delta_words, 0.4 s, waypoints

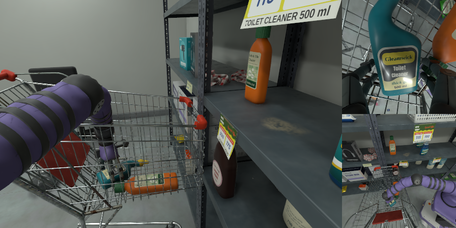R -274 553 661, 3 99 -12, 59 -11 -80, 100, tips 18 -58 147, 18 58 147, -18 58 146, -18 -59 146. Camera 1204, -2 39 92, 100 4 0

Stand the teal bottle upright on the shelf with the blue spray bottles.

R right 0 tipaway 1 close 19t500512500i500489500m500489500r500511500
